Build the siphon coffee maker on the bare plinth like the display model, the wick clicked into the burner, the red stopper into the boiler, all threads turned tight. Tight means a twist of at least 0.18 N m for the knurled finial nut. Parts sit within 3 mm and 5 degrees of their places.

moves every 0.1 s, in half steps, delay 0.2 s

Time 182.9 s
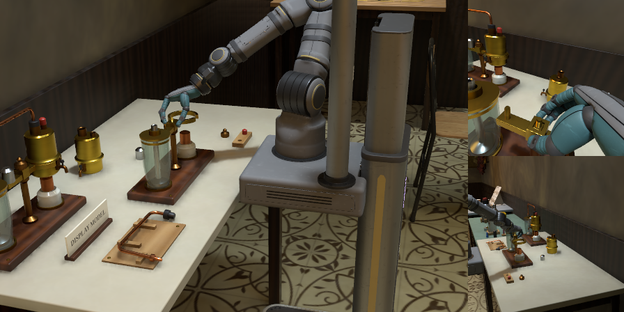C523 R454641637481580442404497528023t513521604i520556605m506556605e557568663

R505472513t500488500i500513500m500513500
R507456521503496499500t500490500
R511446532508492497500m500506500
R519446556516484495500
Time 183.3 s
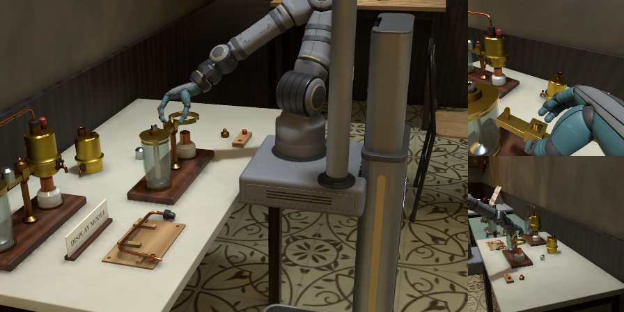C523 R455638638481580443404497527044t513511604i521567606m506568606e559568661

R531454582521476493500e526502484
R542474608528472494500e523512503
R550494625529470495500
R554514629531470495500
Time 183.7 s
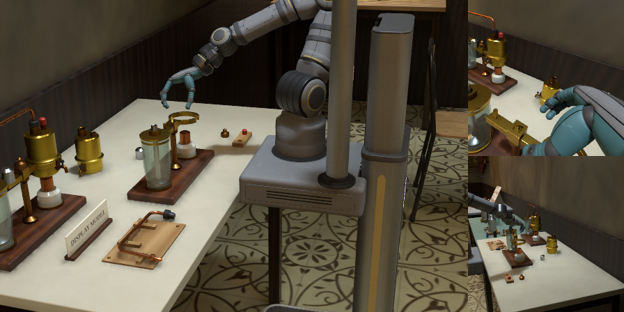C523 R458631647488585448402497519048t513509604i521570605m506569605e562566657

R554528629531470495500
R553538627530470497500
R552546624530470497500
R551554621530470499500
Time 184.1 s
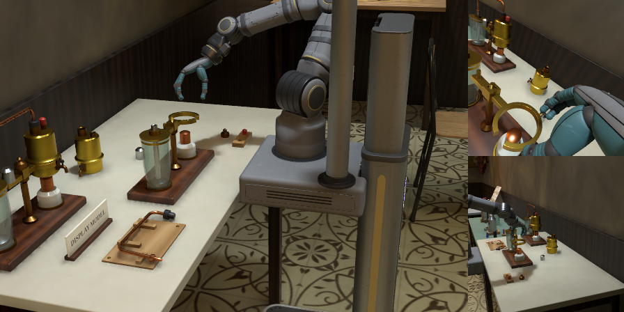C523 R468634670498593463400498500048t513509604i521570605m506569605e565571662

R553562618529472501500
R552570615529472501500
R551578610528472503500
R547586599528472503500
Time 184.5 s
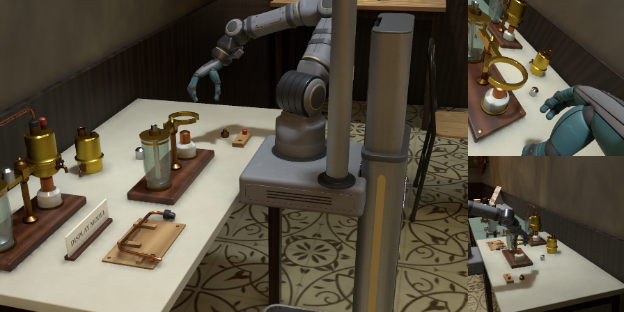C523 R475642687502597477401498485048t513509604i521570605m506569605e566576667

R543592588527474504500
R534590566524478505500
R525582548520482505500
R514566525514488503500
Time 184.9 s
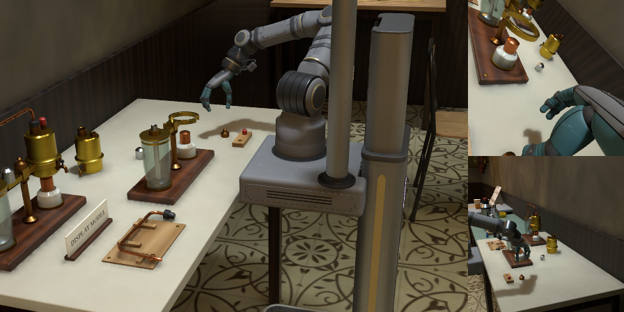C523 R484657705501600493405499469048t513509604i521570605m506569605e567588676

R507548512508492502500
R503528504504496500500
hold
hold
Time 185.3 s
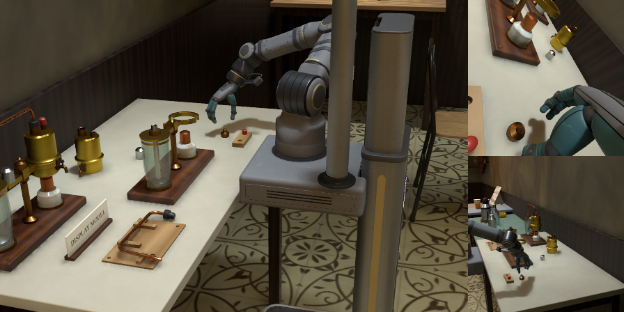C523 R486666708500600499407500464048t513509604i521570605m506569605e568593678

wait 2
R499514497
R501528494502500501500
R504540488
R504544487
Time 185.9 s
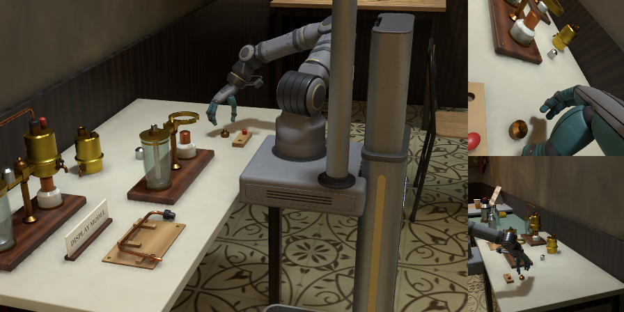C523 R486668708500600499407500463048t513509604i521570605m506569605e568593679

R504542487
R503536490
R501524494
hold
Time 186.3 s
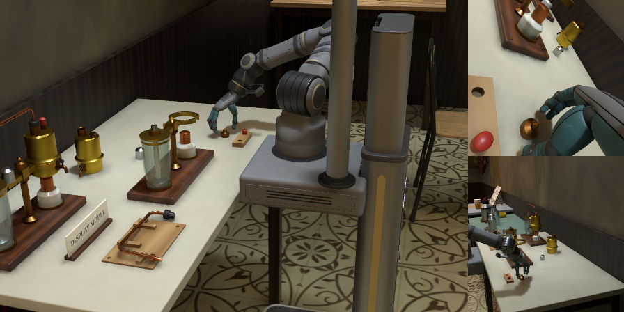C523 R487675706500600500407500463048t513509604i521570605m506569605e569596679

hold
R498500499
hold
hold
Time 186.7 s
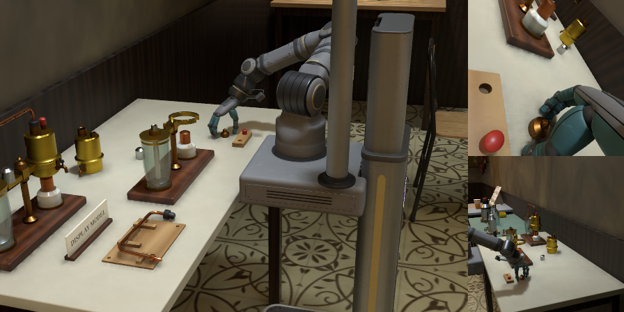C523 R487677706500600500407500463048t513509604i521570605m506569605e569596679

hold
Rt500504500i499497500m500497500
Rt500509500i499492500m500491500
Rt500513500i500488500m500488500
Rt500512500i500488500m500488500
Rt500510500i500489500
Rt500503500i500494500m500494500
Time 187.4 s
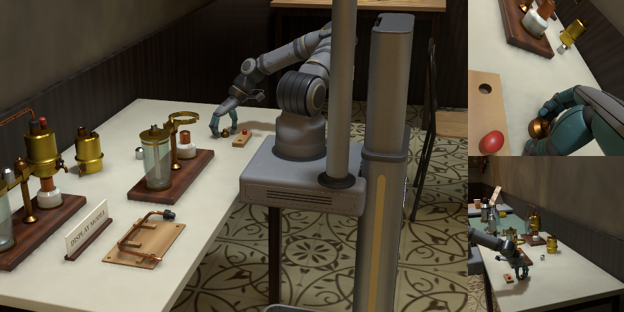C523 R487677706500600500407500463026t513520604i520559606m506558606e569596679

Rt500499500i500499500m500499500
Rt501506498i499497499m500496498
Rt501514496i499495498m499494497
Rt502518494i499493497m499492496
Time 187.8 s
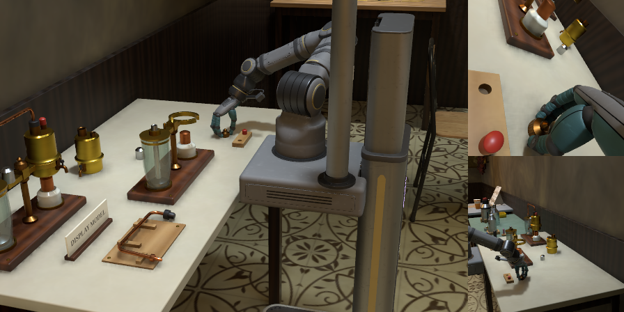C523 R487677706500600500407500463021t513521605i520555606m506555606e569596679

R498498499t501516495
R498486499t501517495i499491498m500491497
R500470496500496500500t501516495
R504446484500488500500
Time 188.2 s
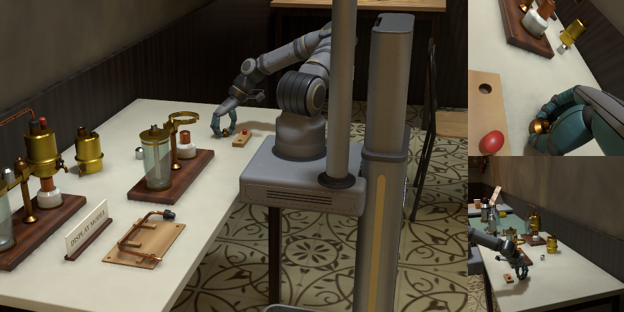C523 R487677706500600500407500463018t513524604i520554605m505554605e569596679

R509426469500478500500
R513412442500468500500
R515404416500460500500
R513406393500454500500
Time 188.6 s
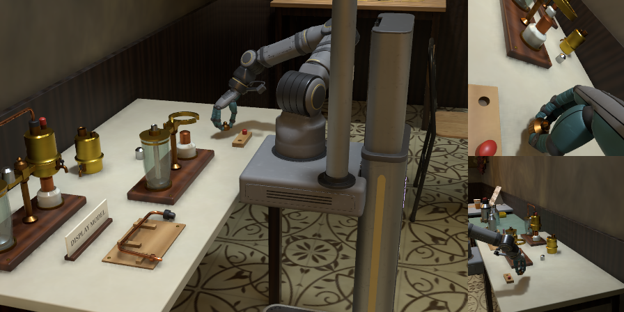C523 R487668703499600500410500457018t513523604i520553606m505554605e570594677

R508412379498452499500
R500420375498450499500
R491426373498448499500
R481434377498446499500
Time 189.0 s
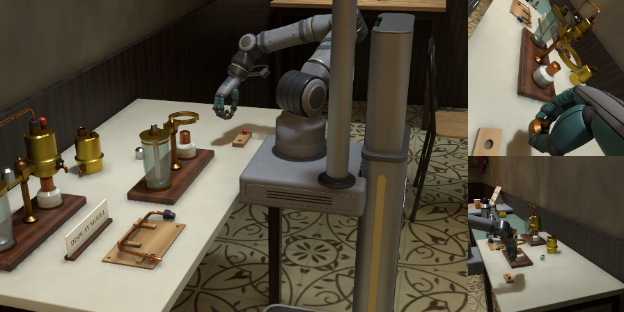C523 R490654687499600501423500437018t513523604i520553606m505554605e574587671

R471438378498446499500
R459444384498446499500
R452448389498446499500
R441454397498446499500
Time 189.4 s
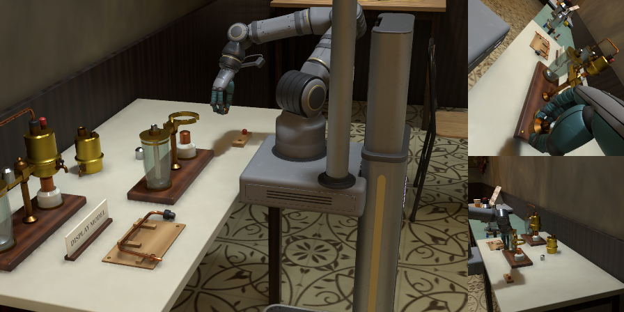C523 R487643667500600501444500417018t513523604i520553606m505554605e573583668

R433458405498448499500
R423464413498448499500
R415468420500448500500
R408474430499448502500
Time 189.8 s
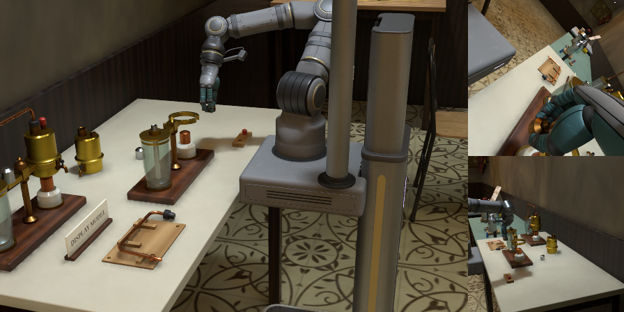C523 R477635649500600500474500403018t513523604i520553606m505554605e558579675

R403480439499448502500
R408488452499452502500
R418496464500456500500
R440504477500466500500
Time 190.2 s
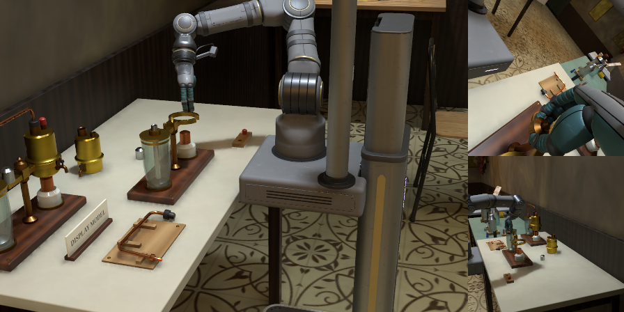C523 R462631639500600500502500400018t513523604i520553606m505554605e535579678

R462508486500474500500
R482508496
hold
hold
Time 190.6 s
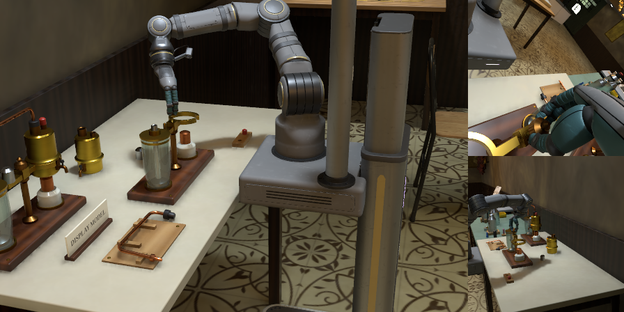C523 R454632635501600500519500402018t513523604i520553606m505554605e522582677

R500500500
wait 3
R499500502498500499500
R501500503497500496500
R501502503496500496500
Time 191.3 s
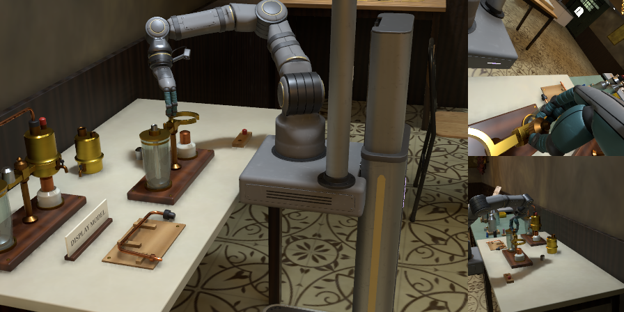C523 R454633635500600500520500402018t513523604i520553606m505554605e522582677

R502504501496500494500
R500508500
R500514500
R500518500
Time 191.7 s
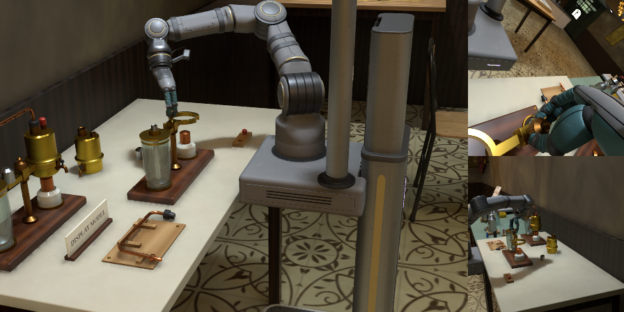C523 R454633636503600498520498402018t513523604i520553606m505554605e521583677

R500518500
R500512500
R500506500
hold
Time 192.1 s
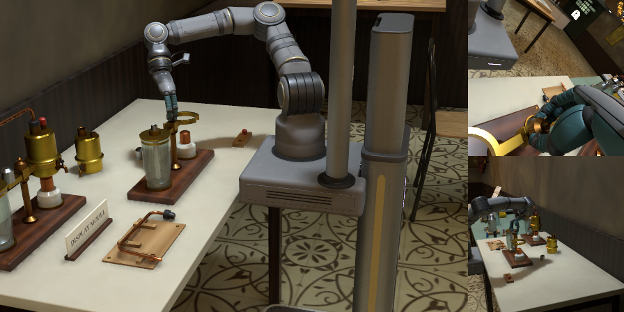C523 R454636635504600498520497402018t513523604i520553606m505554605e520584678

hold
hold
R499498502500516500500t501523491i498488495m499487494
R499498502500536500500t502525490i498487495
R500498500500564500500t502527490i498485495m499485494
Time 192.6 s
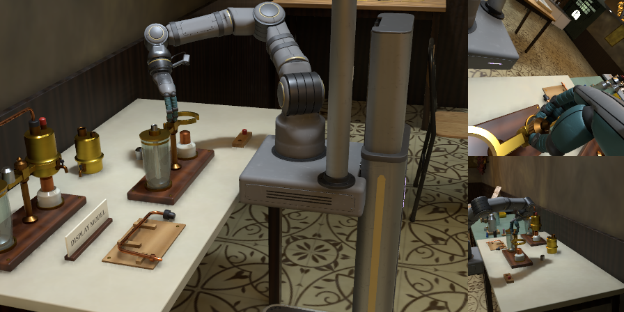C523 R454636635503600498520497402018t513523604i520553606m505554605e520584678

R500498500499586502500
R500498500499604502500i497486495
R500500500499614502500m500485493
R498500499500620500500t503525490i497488495m500486493
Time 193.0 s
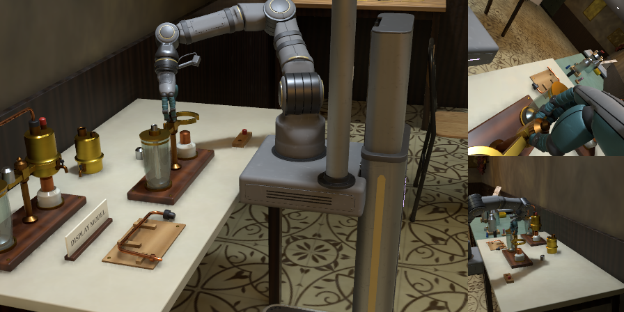C523 R454636635502600497479497402016t512524604i521552605m505554606e532578677

R497498501500622500500t503524491i498489495m500487494
R497498501500620500500t503523492i498489496
R497498501499616502500
R499500502499606502500t503524491
